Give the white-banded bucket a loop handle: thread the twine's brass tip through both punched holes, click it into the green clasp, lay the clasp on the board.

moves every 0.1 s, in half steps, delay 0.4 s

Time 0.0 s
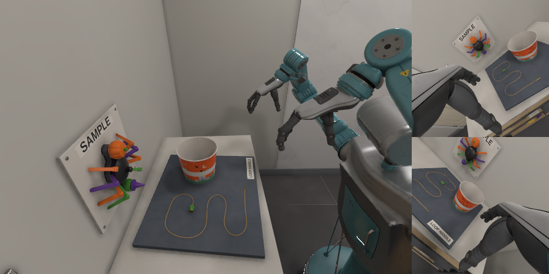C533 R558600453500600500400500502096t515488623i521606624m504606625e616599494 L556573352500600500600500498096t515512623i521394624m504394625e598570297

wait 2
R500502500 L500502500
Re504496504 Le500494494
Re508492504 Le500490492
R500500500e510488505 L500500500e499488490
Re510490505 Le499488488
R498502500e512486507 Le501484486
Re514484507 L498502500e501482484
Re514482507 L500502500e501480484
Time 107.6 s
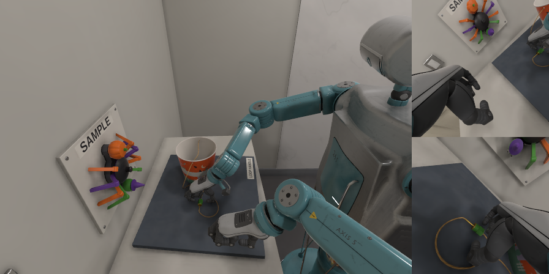C533 R485668390499600501401499513026t516519606i516576607m506543574e553600444 L509624321490599501599510488018t517476606i517429608m506456574e567564251

R500498500
R500488500
R500474500
R502454502
R506440504e497466520
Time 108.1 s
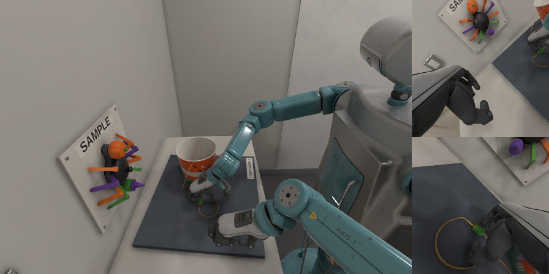C533 R485668390499600501401499513025t516519606i516574608m506543574e553600444 L509624321490599501599510488018t517476606i517429608m506456574e567564251

R525428511500500502500e500456538
R545422519500500504500e507454554
R560416526500500506500e514454563
R566414530500498506500e518456561
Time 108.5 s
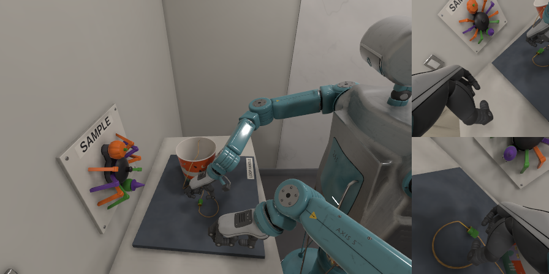C533 R486661390499600501401499513025t516519606i516574608m506543574e552598445 L509624321490599501599510488018t517476606i517429608m506456574e567564251

R570416530500498506500e522456561
R570416532500500506500e523454553
R570414532500500506500
R570414530502500506500
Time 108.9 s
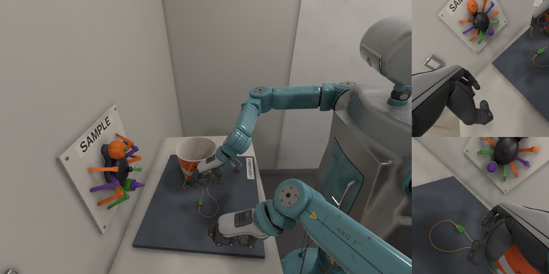C533 R495644394495600500401495512025t516519606i516574608m506543574e554589455 L509624321490599502599510488018t517476606i517429608m506456574e567564251

R564422528502500504500
R553436523500500504500
R535460516
R514482507
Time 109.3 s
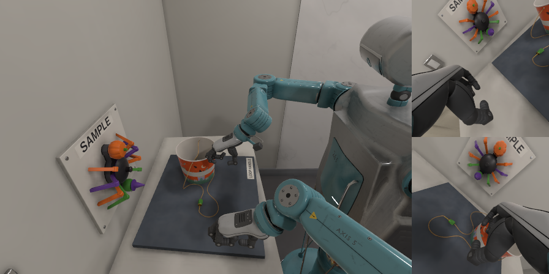C533 R509626401490599501401490512025t516519606i516574608m506543574e559579468 L509624321490599502599510488018t517476606i517429608m506456574e567564251

R502494502
R500498500 L500500500
hold
hold
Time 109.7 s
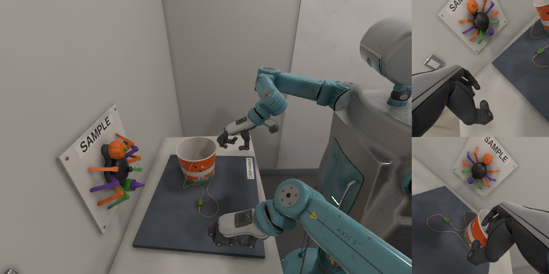C533 R519615405486599501402486512025t516519606i516574608m506543574e563573474 L509624321490599502599510488018t517476606i517429608m506456574e567564251

hold
hold
hold
hold
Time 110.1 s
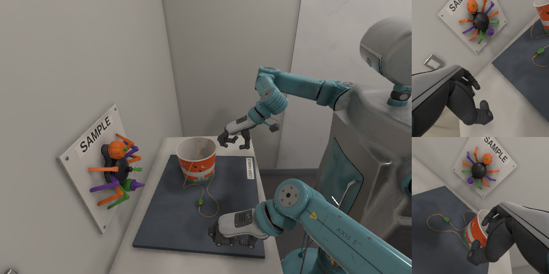C533 R519614405487599501402487512025t516519606i516574608m506543574e564573474 L509624321490599501599510488018t517476606i517429608m506456574e567564251

hold
hold
hold
hold
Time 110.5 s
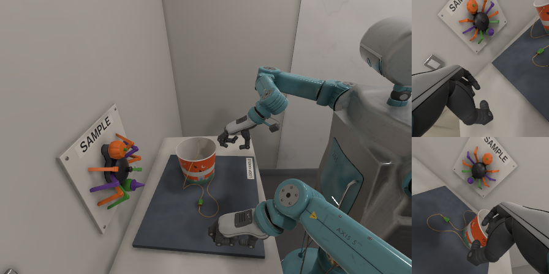C533 R519614405487599501402487512025t516519606i516574608m506543574e564573474 L509624321490599501599510488018t517476606i517429608m506456574e567564251

hold
hold
hold
hold
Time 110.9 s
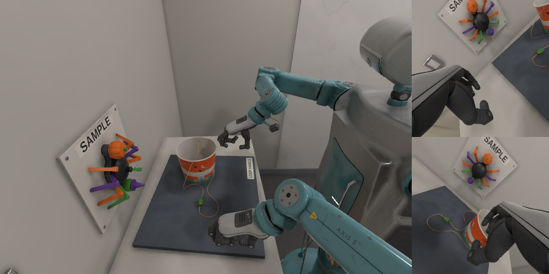C533 R519614405487599501402487512025t516519606i516574608m506543574e564573474 L509624321490599501599510488018t517476606i517429608m506456574e567564251

done
